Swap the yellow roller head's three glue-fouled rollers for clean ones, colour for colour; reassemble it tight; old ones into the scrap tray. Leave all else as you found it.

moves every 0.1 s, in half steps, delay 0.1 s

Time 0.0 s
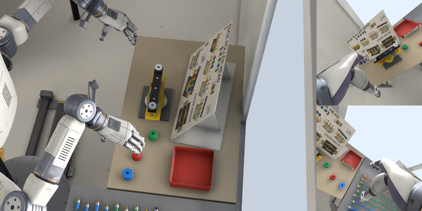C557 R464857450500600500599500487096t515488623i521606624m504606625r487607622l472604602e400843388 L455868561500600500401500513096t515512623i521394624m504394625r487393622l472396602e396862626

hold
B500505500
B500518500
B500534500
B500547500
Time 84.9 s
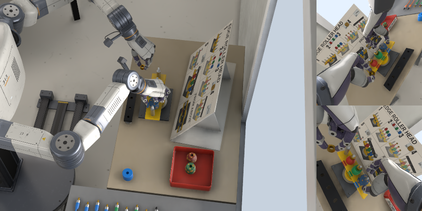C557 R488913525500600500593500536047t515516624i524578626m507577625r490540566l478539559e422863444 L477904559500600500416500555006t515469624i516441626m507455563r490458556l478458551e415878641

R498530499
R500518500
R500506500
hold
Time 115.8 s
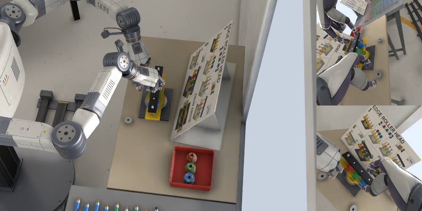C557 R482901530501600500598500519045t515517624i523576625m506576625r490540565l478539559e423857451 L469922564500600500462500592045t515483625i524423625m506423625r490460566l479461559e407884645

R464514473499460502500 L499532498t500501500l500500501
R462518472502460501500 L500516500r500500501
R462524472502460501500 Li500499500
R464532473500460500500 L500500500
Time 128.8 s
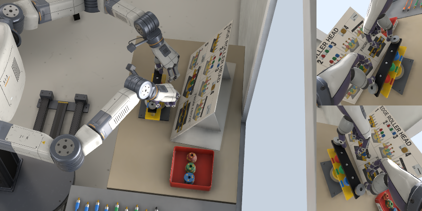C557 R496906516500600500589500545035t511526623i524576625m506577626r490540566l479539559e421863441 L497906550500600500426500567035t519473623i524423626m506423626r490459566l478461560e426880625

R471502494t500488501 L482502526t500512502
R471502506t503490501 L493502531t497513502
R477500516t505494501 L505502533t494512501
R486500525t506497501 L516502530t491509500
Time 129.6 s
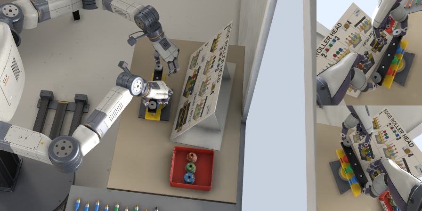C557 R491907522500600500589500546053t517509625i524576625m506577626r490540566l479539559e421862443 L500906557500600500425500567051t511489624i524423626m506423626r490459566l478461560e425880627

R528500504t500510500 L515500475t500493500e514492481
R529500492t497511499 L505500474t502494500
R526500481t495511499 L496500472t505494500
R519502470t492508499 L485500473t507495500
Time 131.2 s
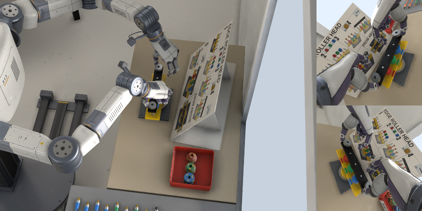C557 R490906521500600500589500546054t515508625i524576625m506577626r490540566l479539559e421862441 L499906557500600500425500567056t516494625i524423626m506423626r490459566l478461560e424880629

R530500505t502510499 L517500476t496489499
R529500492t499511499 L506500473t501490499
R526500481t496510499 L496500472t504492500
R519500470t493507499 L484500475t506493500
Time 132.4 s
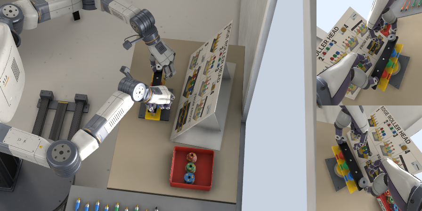C557 R491906516500600500589500545047t508514624i524576625m506577626r490540566l479539559e420863438 L495906554500600500426500567045t525483625i524423626m506423626r490459566l478461560e424880629

R494502529t508497500 L526502524t491506500
R506502529t506501500 L530502511t490500500
R518502524t505505500 L530502498t490494500
R525500514t502506500 L525502484t492491499
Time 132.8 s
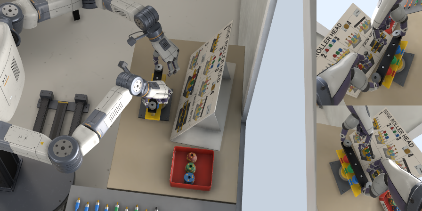C557 R491907522500600500589500546053t517509624i524576625m506577626r490540566l479539559e421862443 L500906557500600500425500567056t515493625i524423626m506423626r490459566l478461560e425879628

R529500502t500508500 L517500476t496489499
R529500492t498510500 L506502473t500490499
R526500481t496510500 L494500471t503492500
R519502470t492508499 L484500475t506493500
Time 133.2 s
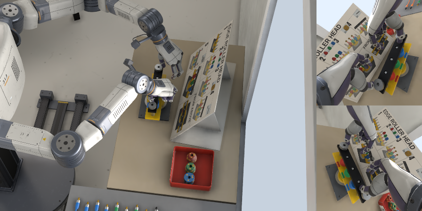C557 R496906522500600500589500545044t523518625i524576625m506577626r490540566l479539559e422862446 L502906553500600500426500567044t507482623i524423626m506423626r490459566l478461560e427879624

R509502463t491504499 L476500481t508496501
R496504463t490499500 L469502491t510500501
R484502470t492494500 L468502503t510505502
R474502482t494491501 L472504517t508509502
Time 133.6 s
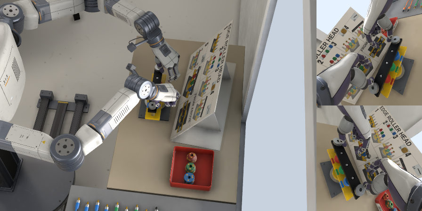C557 R496906516500600500589500545035t512527623i524576625m506577626r490540566l479539559e421863441 L497906550500600500426500567034t515472623i524423626m506423626r490459566l478461560e426879626

R470502495t498489501 L480504525t504511502
R471502508t501489501 L492504533t500512501
R477502514t504492501 L503504534t496513501
R486500513t506496501 L507502525t493511500
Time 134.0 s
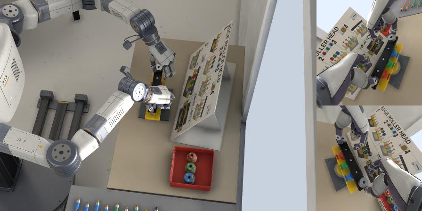C557 R491906516500600500589500545047t508515624i524576625m506577626r490540566l479539559e420862438 L495906554500600500426500567045t525483624i524423626m506423626r490459566l478461560e423880629

Rt507499501 L506502516t491507500
Rt506502500 Lt489501500
Rt505503500 Lt491497500
Rt504505500 Lt494496500
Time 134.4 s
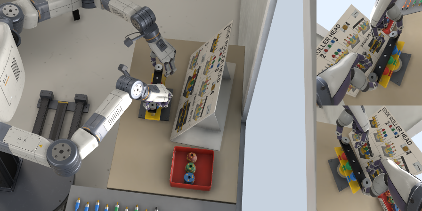C557 R490906517500600500589500546050t514511624i524576625m506577626r490540566l479539559e420862438 L495906556500600500425500567052t514490625i524423626m506423626r490459566l478461560e423880630

R500500506t503506500 L508500502t497495500
R499500518t502507500 L521500506t499493499
R504502528t502508500 L530500505t500492499
R513502529 L534500497t501490499
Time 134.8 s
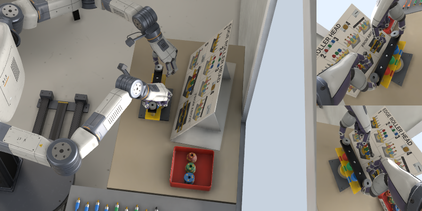C557 R490906519500600500589500546050t516512625i524576625m506577626r490540566l479539559e420862440 L498906557500600500426500567051t511489624i524423626m506423626r490459566l478461560e424880628

R521500521t502510499 L527500501t502490499
R529500508t500510499 L515500519t503491500
R530500496t498509499 L486500527t503497500i500501500
R529500487t495507499 L446500515t502502501e468498545
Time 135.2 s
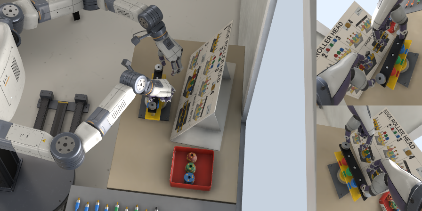C557 R494906522499600500589500546042t521520624i524576625m506577626r490540566l479539559e422862445 L501906560500600500426500567041t513479624i524423626m506423626r490459566l478461560e424880629

R521500479t493504499 L432500484t502504501
R511502470t493500500 L449500452
R502502465t494496500 L482502441
R492504469t496493501 L509502455
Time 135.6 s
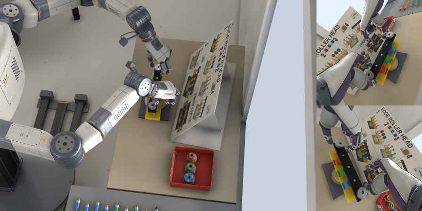C557 R497906518500600500589500545034t516528623i524576625m506577626r490540566l479539559e422863443 L491906553500600500426500567044t515482625i524424626m506423626r490459566l478461560e422880631

R481504478t496490501 L520500487
R474504490t498488502 L515498515
R470502502t501488502 L512498531
R472502511t503489501 L515500534t497501500
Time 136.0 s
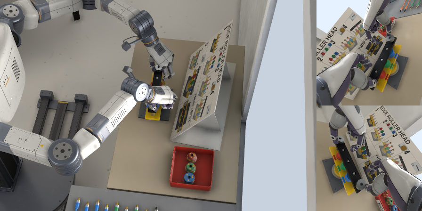C557 R493906515500600500589500545043t509519624i524576625m506577626r490540566l479539559e420863439 L494906553500600500426500567044t520483625i524424626m506423626r490459566l478461560e424880629

R479500523t506492501 L523500528
R491502533t507496500 L530500519t492498499
R505502535t506500500 L533500508t491494499
R519502528t505505500 L535500495t492490499
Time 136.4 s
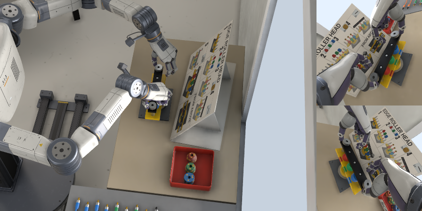C557 R490906520500600500589500546053t515509625i524576625m506577626r490540566l479539559e421862441 L498906558500600500425500567052t514490625i524424626m506423626r490459566l478461560e424880629

R510502522t502506500 L529500500t496489499
R487500517t500509500 L516500517t500491499
R469500493t499509500 L485500529t503498500
R465498455t498504500 L443500517t504502501
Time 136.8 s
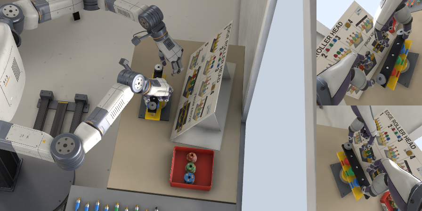C557 R489907523500600500589500545046t517516625i524576625m506577626r490540566l479539559e421862442 L501907560500600500426500567041t511479624i524424626m506423626r490459566l478461560e424880629

R488498432 L430498484e476498533
R525500434t498500500 L448498450
R547502460 L482500441t501501500
R544504492 L512504460
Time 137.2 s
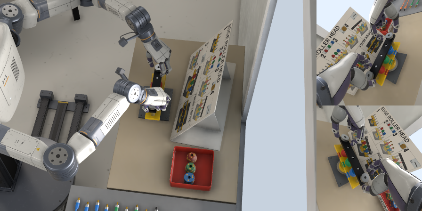C557 R490906512500600500589500545044t515518625i524576625m506577626r490540566l479539559e418862435 L490906554501600500426500567044t514482625i524424626m506423626r490459566l478461560e421879632

R520502516 L523504492
R491498524 L516500517
R474498524 L510498530
R476500526 L516498532
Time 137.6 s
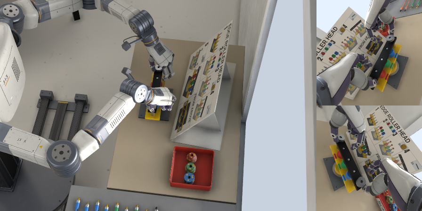C557 R492906514500600500589500545044t513518624i524576625m506577626r490540566l479539559e419863438 L493907553500600500426500567045t518483625i524424626m506423626r490459566l478461560e424880629

R487500530t504499500 L524500526t495499500
R498500535t505501500 L532500520t492498500
R509500534t506503500 L535500510t491493499
R518500530t506507500 L536502498t492489499
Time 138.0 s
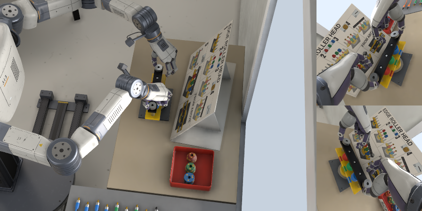C557 R490906520500600500589500546052t514510625i524576625m506577626r490540566l479539559e421862441 L498906557500600500425499567052t515491625i524424626m506423626r490459566l478461560e424879629

R512502524t504510499 L529502500t496488498
R491500518t501511499 L516500517t500491499
R471500494t499509499 L485498525t502497500
R465498455t498501500 L443498511t503502501
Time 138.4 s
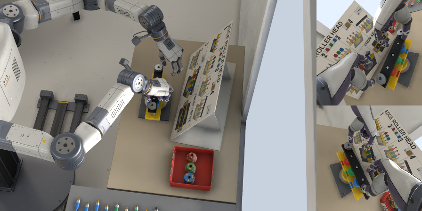C557 R489907523500600500589500545041t518520624i524576625m506577626r490540566l479539559e421862442 L501907560500600500426500567040t511478624i524424626m506423626r490459566l478461560e424879629

R487498432t497497501 L433500495t503504501
R525500434 L461500491
R547502461 Lt501502500
R543504494
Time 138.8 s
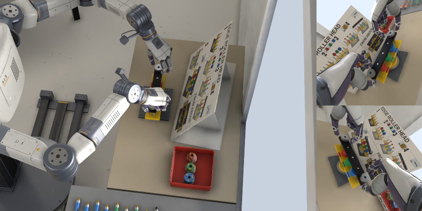C557 R491906511500600500589500545044t515517625i524576625m506577626r490540566l479539559e418862435 L492906559500600500426500567044t514482625i524424626m506423626r490459566l478461560e420880633

R518500518
R491498522
R477498521
R478500525
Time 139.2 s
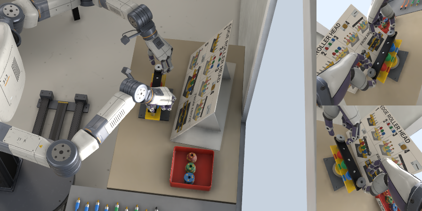C557 R492906514500600500589500545044t512518625i524576625m506577626r490540566l479539559e419862438 L492906559500600500426500567044t515483624i524424626m506423626r490459566l478461560e421880633

R485500531t504500500
R494500536t506501500
R504500537t508504500
R513498533t510508500
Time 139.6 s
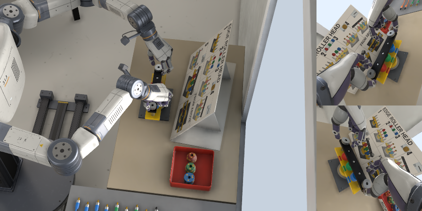C557 R491907519500600500589501545055t508507624i524576625m506577626r490540566l479539559e421862441 L492906559500600500426500567044t515483624i524424626m506423626r490459566l478461560e421880633

R507498533t512513500
R486498533t514519500
R471498513t516524500
R475500466t510521498
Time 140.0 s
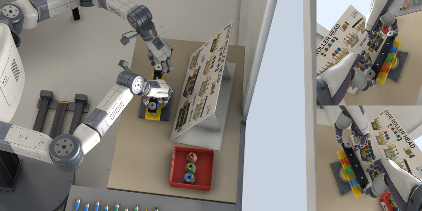C557 R489907523500600500589500546043t520519624i524576625m506577626r490540566l479539559e421862442 L492906559500600500426500567044t515483624i524424626m506423626r490459566l478461560e420880633

R483500437t498501500
Rt494494501
R498500487t493492501
R501500504
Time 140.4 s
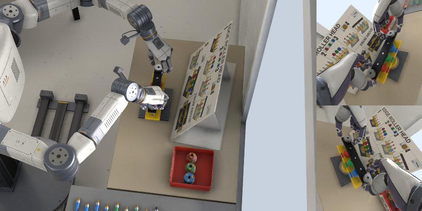C557 R486907515500600501589500545042t517519624i524576625m506577626r490540566l479539559e418862435 L492906558500600500426500567044t515483624i524424626m506423626r490459566l478461560e421880633

hold
hold
hold
R499500496
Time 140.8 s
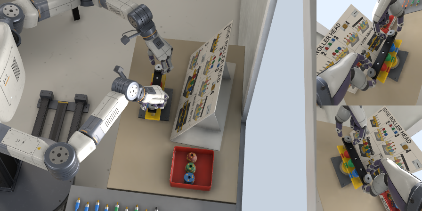C557 R486906515500600500589500545044t515518624i524576625m506577626r490540566l479539559e418862435 L492906559500600500426500567044t515483624i524424626m506423626r490459566l478461560e421880633

R501500498 L501500498
hold
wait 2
Rt500505500i500495500m500495500 Lt500495500i500506500m500505500
hold
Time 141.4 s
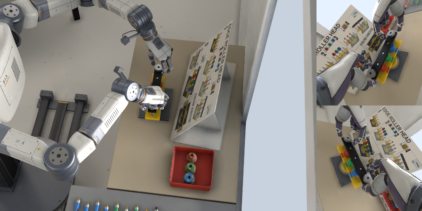C557 R486906515500600500589500545044t515518624i524576625m506577626r490540566l479539559e418862435 L492906559500600500426500567044t515483624i524424626m506423626r490459566l478461560e421880633

Rt500505500i500495500m500495500 Lt500495500i500506500m500506500
Rt500504500i500495500m500495500 Lt500496500i500506500m500506500
Rt500503500i500495500m500495500 Lt500496500i500506500m500506500
Rt500503500i500495500m500494500 Lt500496500i500506500m500506500
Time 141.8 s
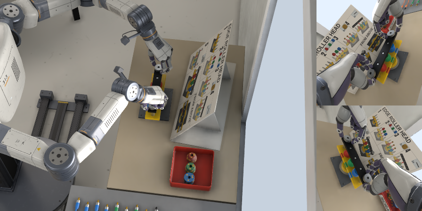C557 R486906515500600500589500545031t515524624i524569626m506569626r490540566l479539559e418862435 L492906559500600500426500567030t515477624i524433626m506431626r490459566l478461560e421880633

Rt500504500i500494500m500494500 Lt500498500i500506500m500506500
Ri500499500m500494500 Lt500501500i500507500m500506500
Rt500504500m500499499 Lt500498499i499503499m500501499
Ri499495499m500497499 Lt501489498i499505498m500503498r500500499l501500499
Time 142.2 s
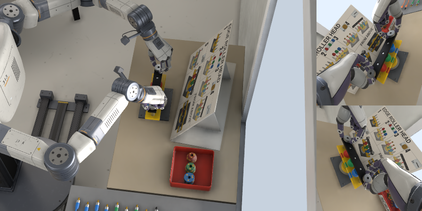C557 R487906515500600500589500545024t515527624i524567626m506564626r490540566l479539559e418862435 L493906559500600500426500567024t515477625i525438627m506437626r490459566l478461560e421880633

R498500499t501511497i499490498m500494497r500500498l500500498 Lt502480495i498508497m500506497r500500497l501500497
Rt501517495i498487497m500490496r500500497 Lt502476493i498511496m500510496
R498500499500502500500t502519494i498487496m500489496r500500497l501500497 Lr500500497l501500497
R498500499500512500500t502519494i498487496r500500497 L500498500500510500500i498512496m499511496r500500497l501500497
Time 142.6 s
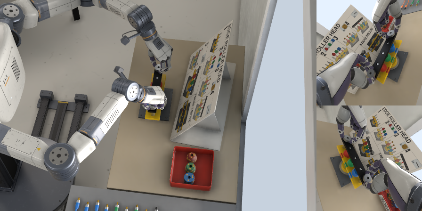C557 R487906515500600500589500545021t515529624i524565626m506563625r490540564l479540558e418862435 L492906559500600500426500567021t515473624i524438626m506437625r490459563l479461557e421880633

R498500499500522500500r500500497l501500498 L500498500500522500500m499510496
R498500499500526500500r500500497l500500498 L500498500500528500500r500500497l500500498e502494499
R498500499500528500500m499489495r500500497l500500498 L500498500500528500500l500500498
R499500498500528500500 L500498500500528500500r500499497l500499498
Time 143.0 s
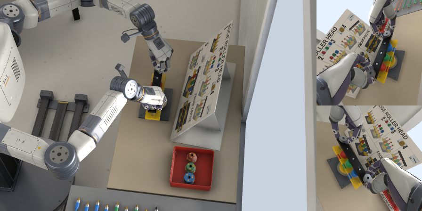C557 R486907515500600501594500534020t513529624i524565626m507564626r490540561l479540555e418861435 L492906559500600500434500575021t516473624i524438626m506437625r490460560l479461555e421880633

R501500498498528499500t506519494r500501497l500501498 L500498500500528500500
R501498498498522499500 L500498500500522500500
R501498498500516500500 L500498500500514500500t499478493r499499498l500499499
R499498498500512500500t509519494r500501499l500501498 L500498500500510500500
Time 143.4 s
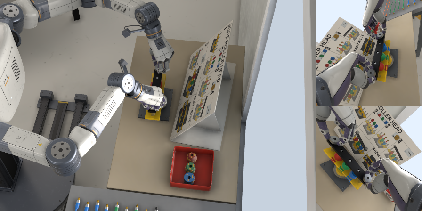C557 R486907515500600500599500516020t511529624i525564626m506564625r490541557l479541553e420860438 L492906559500600500450500586021t517473624i524438626m506438625r490459557l479460552e422880631

R499498498500512500500 L500498500500510500500
R500500500500498500500 L500500500500498500500t498478493r500498499l500499499
Rt510519493r499501499
hold
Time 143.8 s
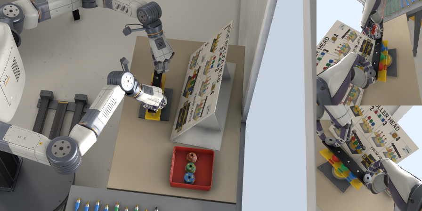C557 R486907515500600501599500514020t511529624i525564626m506563625r490541557l478541551e420860438 L492906559500600500451500587021t516473624i524438626m506438625r490457556l478459551e422880631

hold
R500498500500502500500t510520494r500501500
L500500500500502500500
L500500500500512500500
Rt511520494 L500500500500522500500
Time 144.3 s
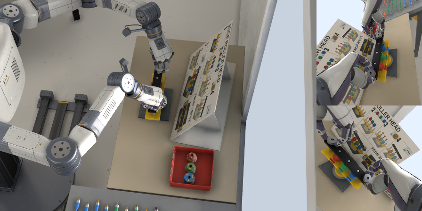C557 R486907515500600501599499514020t512529624i525564626m506563625r490543556l478542551e420860438 L492906559500600500452500588021t516473624i524438626m506438625r490457556l478458551e423880630

L500498500500528500500
L500498500500528500500t497478493
L500500500500528500500
Rt512521493i497488496m500490496 L500500500500528500500
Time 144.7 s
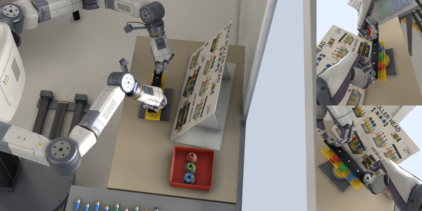C557 R487907515500600501599499515020t512529624i525564626m506563625r490543556l478542551e420860438 L492906559500600500468500595021t516473624i524438626m506438625r490457556l478458551e424880628

L500498500500530500500
L500498500500530500500
L500500500500530500500
L500500500500528500500
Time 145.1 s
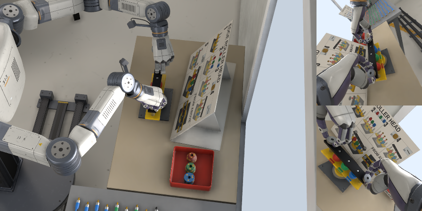C557 R487907515500600501599499515020t513528624i524564626m506563625r490543556l478542551e420860438 L492906559500600500488500599021t517474624i524437626m505438625r490457556l478458551e427880624

L500500500500522500500
Rt513521493 L498500499500516500500
L498498499500512500500i498514495m501507497
L498498499502510501500
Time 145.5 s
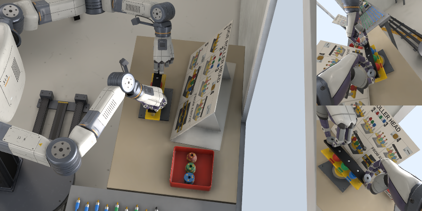C557 R487907515500600501599500515020t514528624i524564626m506563625r490543556l478542551e420860438 L493906559500600500501500600020t514473624i524437626m505439625r490457556l478458551e428880621

R498500501 L498498501502510501500
L496498501500512500500
R498498501500500500500 L498498499500498500500
hold
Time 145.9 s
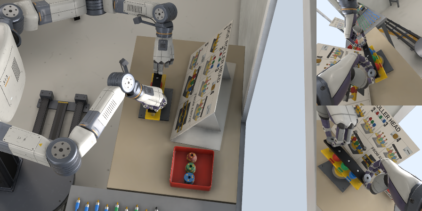C557 R487907515500600501599499515020t514528624i524564626m506563625r490543556l478542551e420860438 L493906558500600500508500600020t514473624i525437626m507440625r490457556l478458551e429879620

L498498501m499505498
hold
hold
L498498501500512500500
L498498501500524500500
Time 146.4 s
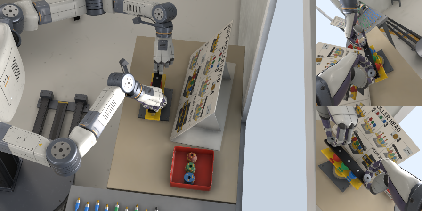C557 R487907515500600501599500515021t515528624i524564626m506563625r490543556l478542551e419860438 L493906558500600500505500600019t514473624i525437626m506440625r490457556l478458551e430879619

L498498499500528500500
L498498499500528500500
L498498501500522500500
L498498501500516500500
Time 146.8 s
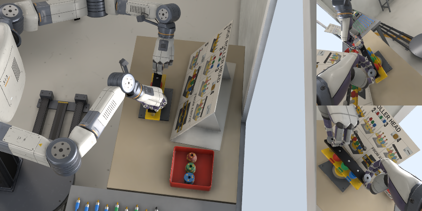C557 R487907515500600501599500515021t515528624i524564626m506563625r490543556l478542551e419860438 L493906558500600500523500597019t515473624i525437626m506440625r490457556l478458551e432878615

R498498501500500500500 L498498501500494500500
Li497516495
hold
hold
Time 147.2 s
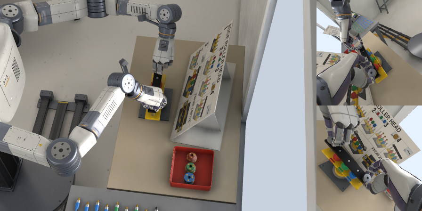C557 R487907515500600501599500516021t515528624i524564626m506563625r490543556l478542551e419860438 L493906558500600500521500598019t514472624i525436626m506440625r490457556l478458551e432878615

hold
Rt507512497i498493498m499495498 Lt500488497i498509497m500503499
R498496501t501501500i500499500m500499500 Lt500499500i500501500m500501500
Rt500498500i500502500m500502500 L498496501t500502500i500498500m500498500
R498492501t501496500i500504500m500504500 L498492501t500504500i500496500m500496500
R500480500t501491499i500509499m500509499r500499502l500499501 L498480499t500508499i500489499m500488499r500501502l500501501
